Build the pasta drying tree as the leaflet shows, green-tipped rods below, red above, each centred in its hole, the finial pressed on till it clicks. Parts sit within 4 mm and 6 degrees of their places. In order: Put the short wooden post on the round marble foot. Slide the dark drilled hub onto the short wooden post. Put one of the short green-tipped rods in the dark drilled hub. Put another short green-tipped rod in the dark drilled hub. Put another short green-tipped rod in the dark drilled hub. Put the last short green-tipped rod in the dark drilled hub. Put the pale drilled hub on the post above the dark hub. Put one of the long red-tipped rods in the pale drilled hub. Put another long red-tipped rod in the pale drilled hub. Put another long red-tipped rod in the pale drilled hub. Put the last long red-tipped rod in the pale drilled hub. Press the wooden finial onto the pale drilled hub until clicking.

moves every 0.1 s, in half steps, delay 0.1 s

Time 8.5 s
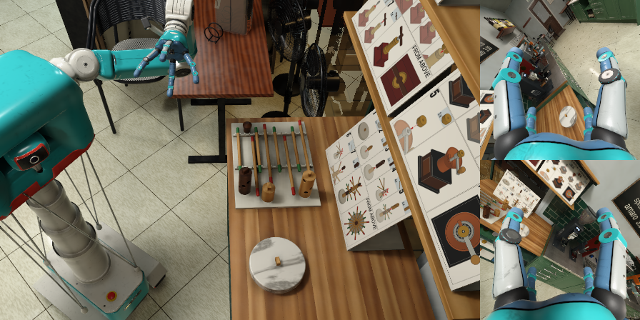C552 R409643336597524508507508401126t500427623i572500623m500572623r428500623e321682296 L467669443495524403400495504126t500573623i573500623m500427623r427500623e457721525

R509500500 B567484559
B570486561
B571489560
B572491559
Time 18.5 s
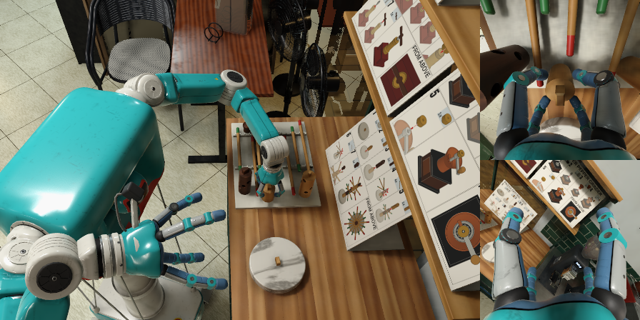C552 R494643323591524533532508406126t500427623i572500623m500572623r428500623e422682261 L532789443500600500566500575056t500535623i534500623m500466623r466500623e496732506

hold
L497498501
Lt500496500i496500500m500504500r504500500
Li495500500m500505500r505500500
Lt500495500i495500500m500505500r505500500
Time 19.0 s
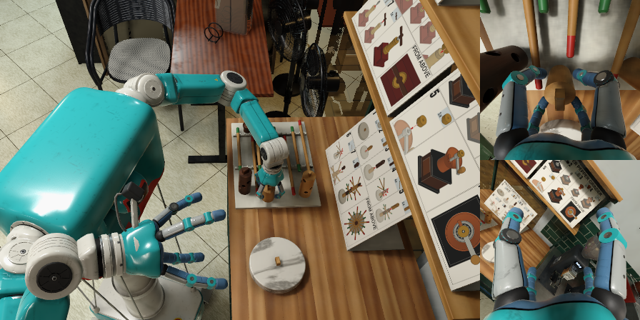C552 R494643323591524533532508406126t500427623i572500623m500572623r428500623e422682261 L532790443500600500566500575052t500532623i533500623m500467623r467500623e496733506

Lt500495500i495500500m500505500r505500500
Lt500496500i495500500m500505500r505500500
Lt500496500i495500500m500505500r505500500
Lt500496500i495500500m500505500r505500500
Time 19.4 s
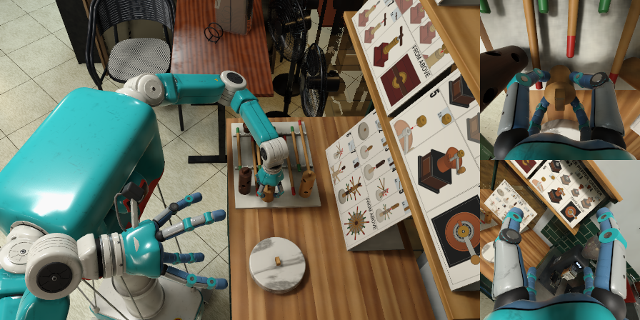C552 R493643323591524533532508406126t500427623i572500623m500572623r428500623e422682261 L532790443500600500566500575041t500527623i528500624m500472624r473500624e496733506

Lt500498500i496500499m500504499r504500499
Lt500491497i486500495m500514495r514500495
Lt500485493i478500489m500522489r522500489
Lt500483492i475500488m500525488r525500488
hold
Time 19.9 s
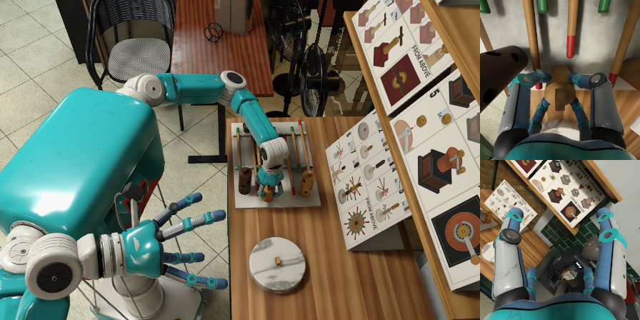C552 R494643323591524533532508406126t500427623i572500623m500572623r428500623e422682261 L532790443500600500566500575038t500526623i526500623m500474623r474500623e496733506

Lr523500489
hold
hold
L498478499
L499458497
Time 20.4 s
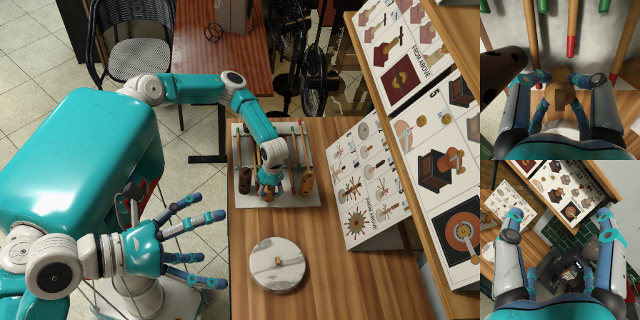C552 R494643323591524533532508406126t500427623i572500623m500572623r428500623e422682261 L532787443500600500566500575038t500526623i526500623m500474623r474500623e496732506

L500452489498500495500
L502456472498500490500
L504466443498500484500
L506474413501502478500
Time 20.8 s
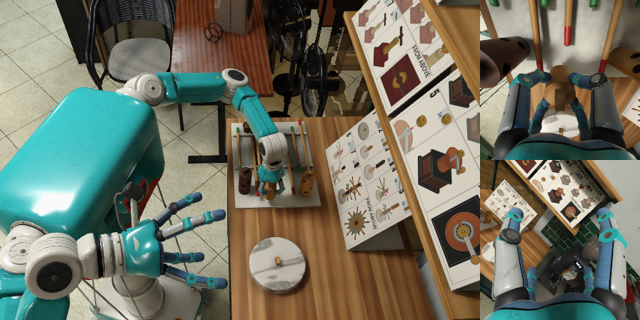C552 R493643324591524533532508406126t500427623i572500623m500572623r428500623e422682261 L533780437507600499566496575038t500526623i526500623m500474623r474500623e499730503

L507478398505504480500
L508476394507506485500
L509476392508506493500
L507478391509504500500
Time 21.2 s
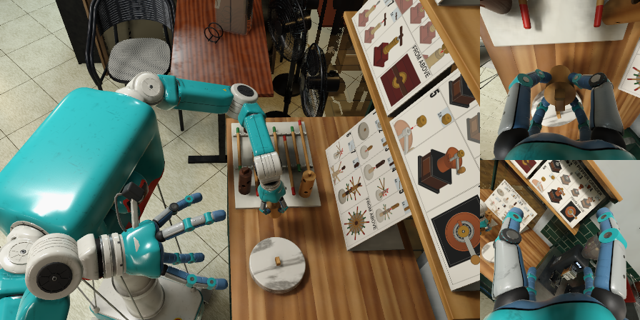C552 R494643323591524533532508406126t500427623i572500623m500572623r428500623e422682261 L535775411517598503568486572038t500526623i526500623m500474623r474500623e507730483

L507480391508502506500
L507484391504502511500
L507488393498498514500
L504490399494496517500
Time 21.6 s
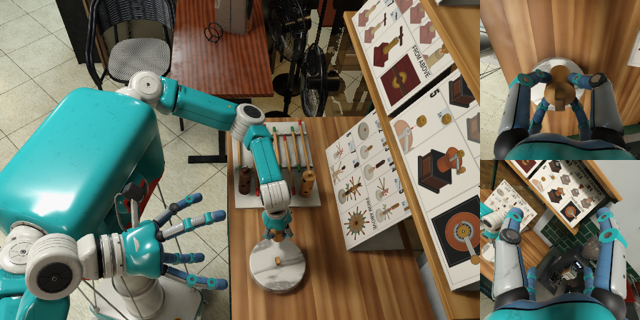C552 R494643323591524533532508406126t500427623i572500623m500572623r428500623e422682261 L536773391510599506569489571038t500526623i526500623m500474623r474500623e510727457

L505494412491494516500
L504498434488492512500
L501498463490494507500
hold
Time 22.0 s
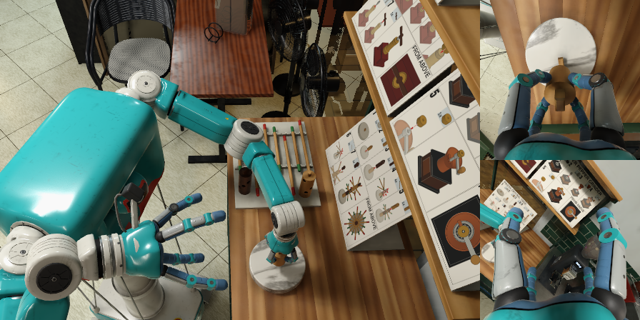C552 R494643323591524533532508406126t500427623i572500623m500572623r428500623e422682261 L537773376500600500566500575038t500526623i526500623m500474623r474500623e508724443

hold
hold
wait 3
L499496502
hold
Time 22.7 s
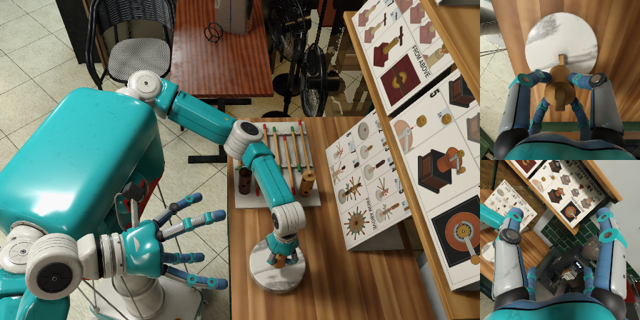C552 R494643323591524533532508406126t500427623i572500623m500572623r428500623e422682261 L537773376500600500566500575038t500526623i526500623m500474623r474500623e508724443

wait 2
L499500502500498500500
L500502504
L499504506500496500500
L499504506500496500500
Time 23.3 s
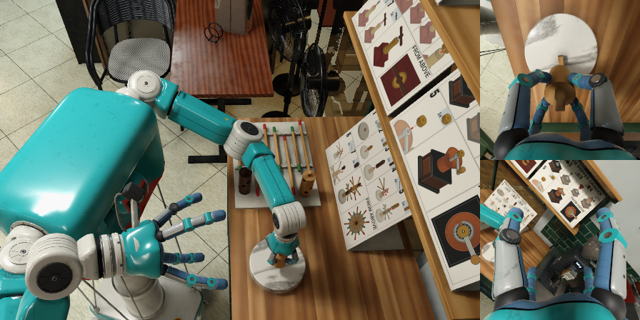C552 R494643323591524533532508406126t500427623i572500623m500572623r428500623e422682261 L537774377500600500565500576038t500526623i526500623m500474623r474500623e508725443

L498504504502496501500
L498502504502496501500
L498502504500496500500
L499504506500496500500
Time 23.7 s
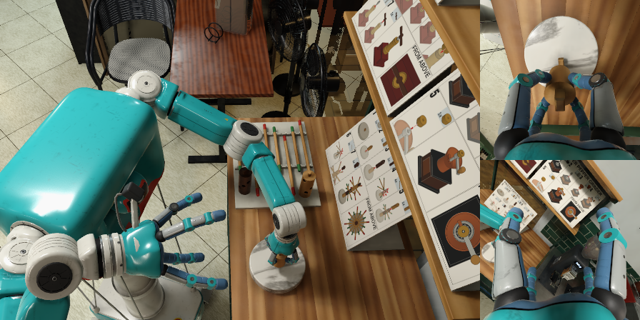C552 R494643323591524533532508406126t500427623i572500623m500572623r428500623e422682261 L537775378500600500563500578038t500526623i526500623m500474623r474500623e508726444

L499504506500496500500
L499504506500496500500
L498504504500496500500
L498504504
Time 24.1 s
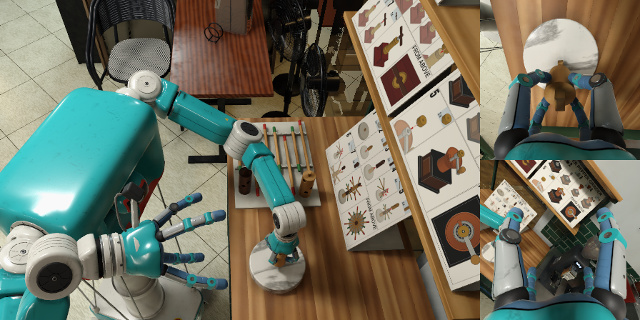C552 R494643323591524533532508406126t500427623i572500623m500572623r428500623e422682261 L537777379500600500560500580038t500526623i526500623m500474623r474500623e508727445

L498502505500496500500
L499502506
L500504504500496500500
L500504504500496500500
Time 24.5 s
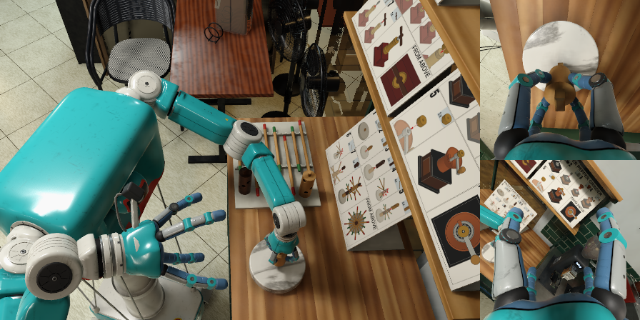C552 R494643323591524533532508406126t500427623i572500623m500572623r428500623e422682261 L538778380499600500558500581038t500526623i526500623m500474623r474500623e507728445

L498504504500496500500
L499504506500496500500
L500506504
L498508504
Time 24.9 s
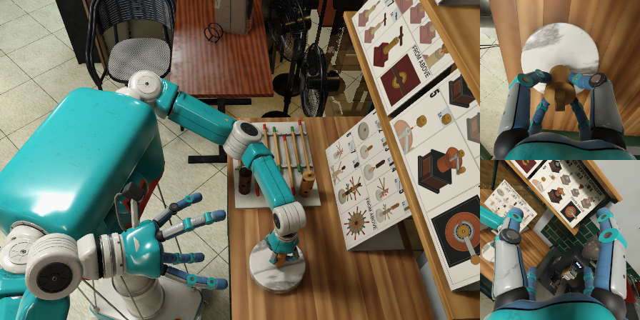C552 R494643323591524533532508406126t500427623i572500623m500572623r428500623e422682261 L538780381499600500556500583038t500526623i526500623m500474623r474500623e507728446

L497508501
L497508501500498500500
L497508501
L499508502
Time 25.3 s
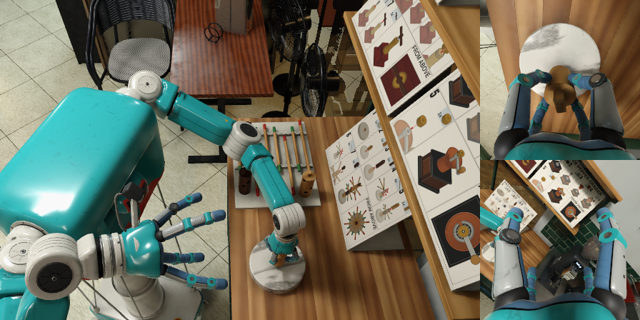C552 R494643323591524533532508406126t500427623i572500623m500572623r428500623e422682261 L538782381499600500555500583037t500525622i525500623m500475623r475500622e507730446

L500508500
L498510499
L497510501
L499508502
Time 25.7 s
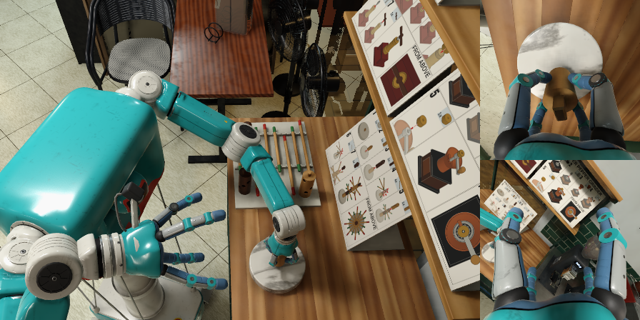C552 R494643323591524533532508406126t500427623i572500623m500572623r428500623e422682261 L538785381499600501555500583037t500525622i526500623m500475623r475500622e506731446

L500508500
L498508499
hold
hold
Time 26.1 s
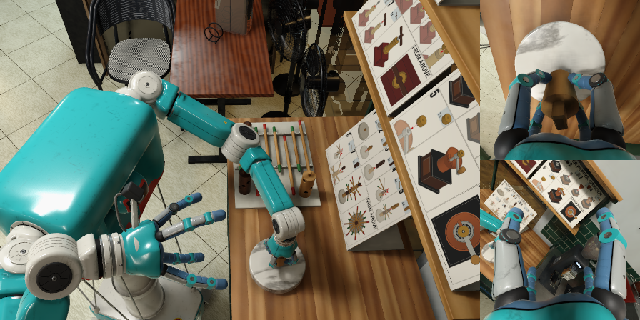C552 R494643323591524533532508406126t500427623i572500623m500572623r428500623e422682261 L538787381499600500555500583037t500525622i526500623m500475623r475500622e506731446

L499498502
hold
Lt500488495i482500493m501518493r517500493
Lt500496498i494500498m500506498r506500498
Lt500501500i501500500m500499500r499500500
Lt500502500i502500500m500498500r498500500
Lt500503500i503500500m500497500r497500500
Lt500504500i504500500m500496500r496500500
Lt500512500i512500500m500488500r488500500
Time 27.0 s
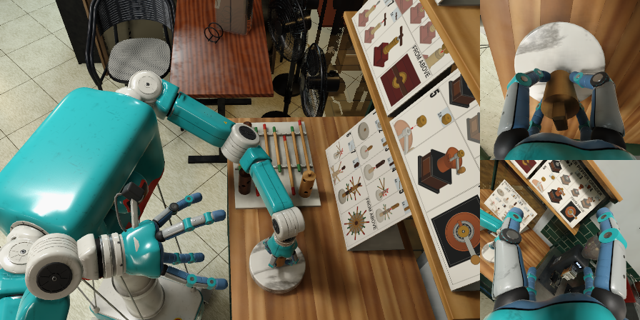C552 R494643323591524533532508406126t500427623i572500623m500572623r428500623e422682261 L538787381499600500555500583045t500529623i529500623m500471623r471500623e506732446

hold
hold
Li504500500m500496500r496500500
hold
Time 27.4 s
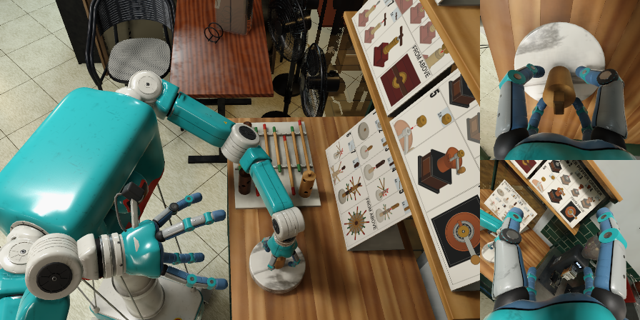C552 R494643323591524533532508406126t500427623i572500623m500572623r428500623e422682261 L538787381499600500555500583067t500540623i540500623m500460623r460500623e506732446

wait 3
L498492499
L498472499
L497450501
L497436507501502498500
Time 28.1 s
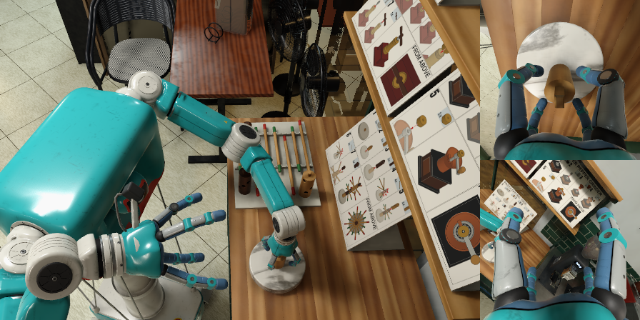C552 R494643323591524533532508406126t500427623i572500623m500572623r428500623e422682261 L538782381499600500555500583067t500540623i540500623m500460623r460500623e507730446

L493432516500506496500
L481440542498516490500
L471452570498526486500
L464458589499532482500e513488613
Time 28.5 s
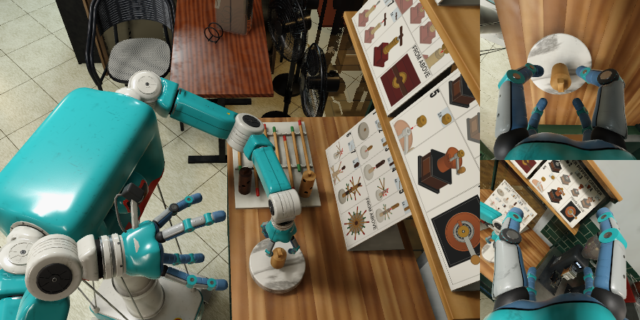C552 R494643323591524533532508406126t500427623i572500623m500572623r428500623e422682261 L535770389506600499564497577067t500540623i540500623m500460623r460500623e510727458

L462460595500534485500e509472616
L459466596503534488500e499474609
L458472597504534491500
L459476600505534494500
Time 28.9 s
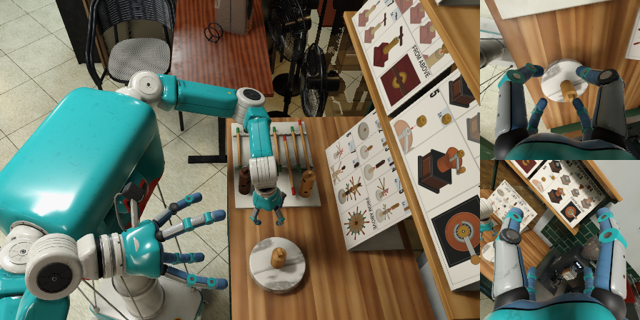C552 R494643323591524533532508406126t500427623i572500623m500572623r428500623e422682261 L527762410516599497580488558067t500540623i540500623m500460623r460500623e510722482

L460480603507534499500
L461488601507534503500
L459496600507532510500
L459506600507530514500
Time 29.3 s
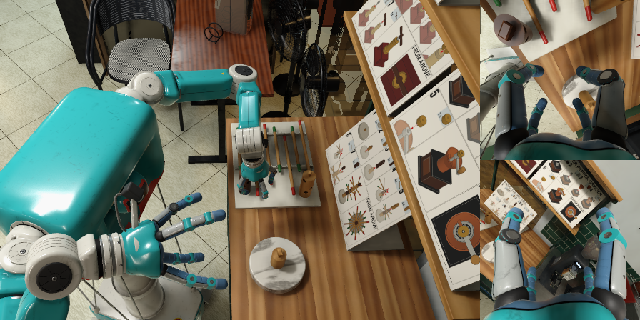C552 R494643323591524533532508406126t500427623i572500623m500572623r428500623e422682261 L519760432514599497592488536067t500540623i540500623m500460623r460500623e503718504

L463514597508528517500
L470518581505524518500
L476516562503516517500
L487510534502508510500
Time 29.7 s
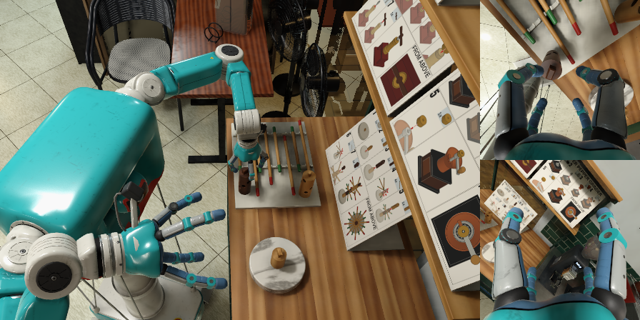C552 R493643323591524533532508406126t500427623i572500623m500572623r428500623e422682261 L512764449502600499598498519067t500540623i540500623m500460623r460500623e493713520

L495502511
hold
hold
L500518500t500496500i496500500m500504500r504500500
L498538499501500503500t500497500i495500499
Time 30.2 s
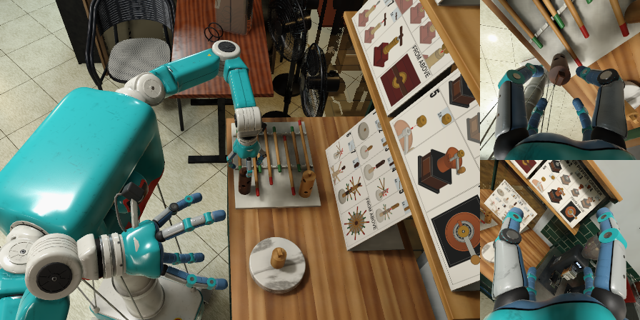C552 R493643323591524533532508406126t500427623i572500623m500572623r428500623e422682261 L512766450501600500598499518066t500539623i540500623m500460623r460500623e492714520

L498552499t500492499i487500498m500513498r513500498
L498556499t500499500i497500500m500503500r502500500
L498550499t500492499i489500498m500511498r511500498
L500538500t500501501i504500501m500496501r496500501
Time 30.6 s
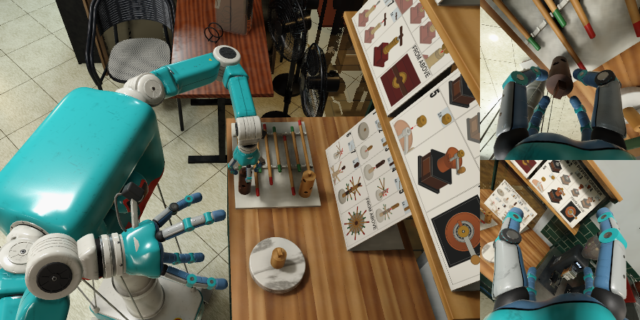C552 R494643323591524533532508406126t500427623i572500623m500572623r428500623e422682261 L511776450499600500598501518053t500534622i532500622m500468622r468500622e491720519

L500520500t500502501
Lm500494501
hold
hold
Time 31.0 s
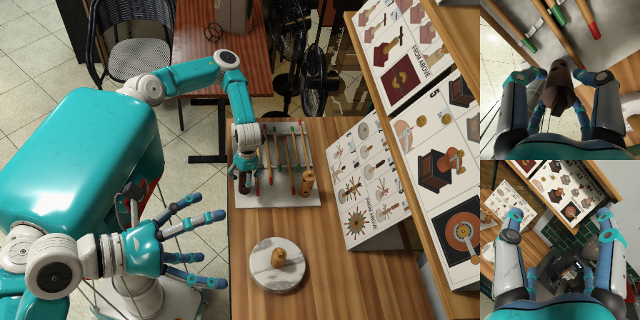C552 R493643323591524533532508406126t500427623i572500623m500572623r428500623e422682261 L511780450500600500598500518057t500535623i535500623m500465623r465500623e491721519

Lt500496500i496500500m500504500r504500500
Lt500495500m500505500r505500500
Lt500495500i495500500m500505500
Lt500495500i495500500m500505500r505500500
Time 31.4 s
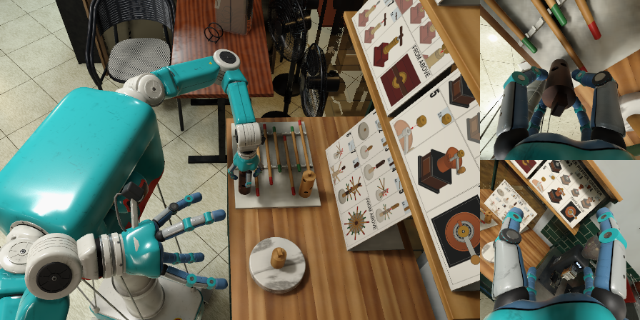C552 R493643323591524533532508406126t500427623i572500623m500572623r428500623e422682261 L511780450500600500598500518049t500531623i532500623m500469623r468500623e491721519

Lt500495500i495500500m500505500r505500500
Lt500495500i495500500m500505500r505500500
Lt500495500i498500500m500505500r505500500
Lt500500499i501500500m500500499r505500500
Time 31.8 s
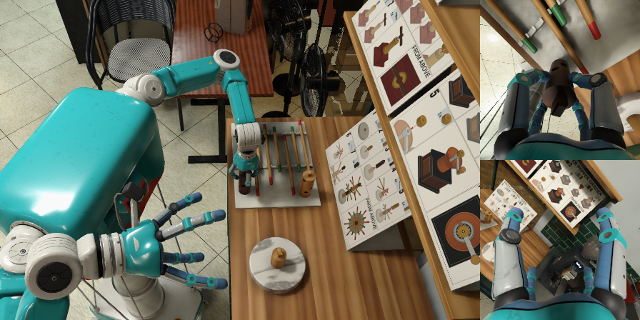C552 R493643323591524533532508406126t500427623i572500623m500572623r428500623e422682261 L512780450500600500598500518042t500527623i529500623m500472623r474500624e491721519

Lt500496498i494500498m500506498r505500498
Lt500489495i483500494m500516494r514500494
Lt500483493i476500489m500523490r520500490
Lt500482492i474500488m500525488r523500489
Lt500483493r522500490
Lt500484493m500525488
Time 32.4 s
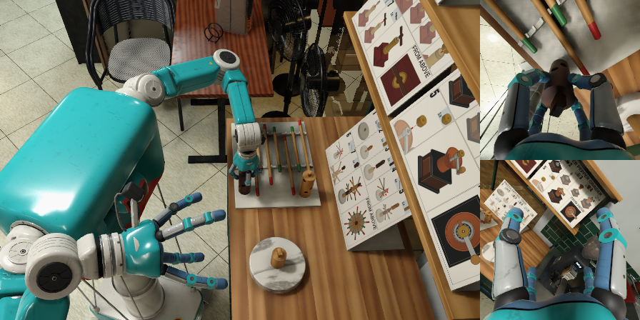C552 R494643323591524533532508406126t500427623i572500623m500572623r428500623e422682261 L511780450500600500598500518038t500524622i527500623m500473623r476500622e491721519

hold
Lm501525488
hold
L497494501
L497478501
L500458500
L501450492499496497500m501525488
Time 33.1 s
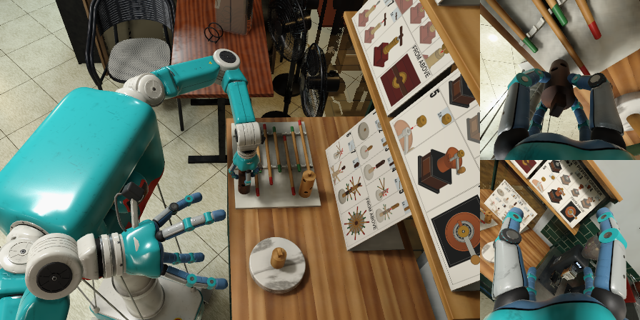C552 R494643323591524533532508406126t500427623i572500623m500572623r428500623e422682261 L511778450500600500598500518038t500524622i527500623m500473623r476500622e491719520

L505448480497490497500i474499488m501525488r521499490
L512446453494482493500i474499488m501525488r521499490
L519446429493472490500i474499488m502525488r521499490
L525448415492466490500i474499488m502525488r521499490
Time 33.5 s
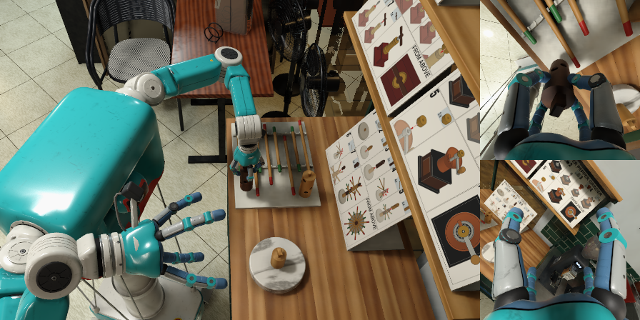C552 R493643324591524533532508406126t500427623i572500623m500572623r428500623e422682261 L513767443504600497596497528038t500524622i527500623m500473623r476500622e497718513

L530450410491464491500i474499488m502525488r521499490
L534454410490464493500i474499488m502525488r521499490
L536458411491464496500i474499488m502525488r521499490
L536462411492464499500i474499488m502526488r521499490
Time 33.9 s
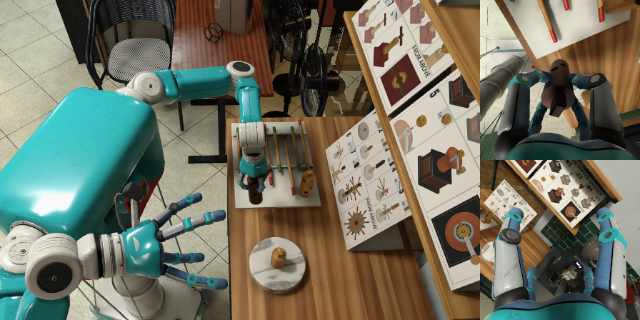C552 R494643323591524533532508406126t500427623i572500623m500572623r428500623e422682261 L520757424510599493585495553038t500524622i527500623m500473623r476500622e507719496

L535468413493462501500i474499488m502526488r521499490e534476419
L535474417494462504500i474499488m502525488r521499490e528470423
L535476422494462504500i474499488m502525488r521499490
L532480424496464505500i474499488m503526488r521499490
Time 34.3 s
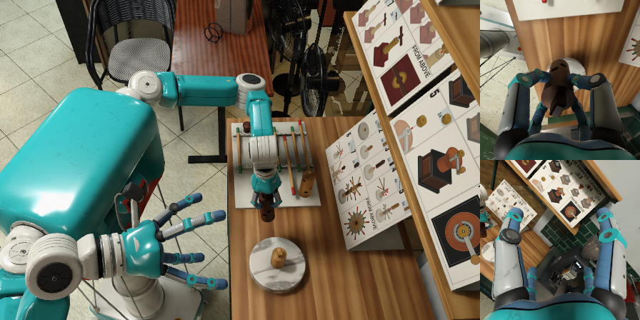C552 R494643323591524533532508406126t500427623i572500623m500572623r428500623e422682261 L528751405510599491567499574038t500524622i527500623m500473623r476500622e513714478

L530484428499464506500i474499488m503526488r521499490
L529486432500464509500i474499488m503526488r521499490
L527488435502464510500i474498488m503526488r521498490
L525490439505464509500i474498488m503526488r521498490
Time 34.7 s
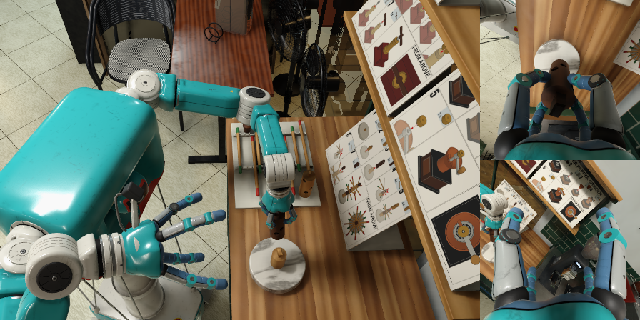C552 R494643323591524533532508406126t500427623i572500623m500572623r428500623e422682261 L535749390506600494544503590038t500524622i527500623m500473623r476500622e514711459

L522492442506464507500i474498488m503526488r521498490
L517496453506470507500i474498488m503526488r521498490
L513496466505478504500i474498488m503526488r521498490
L506496483503488503500i474498488m503526488r521498491
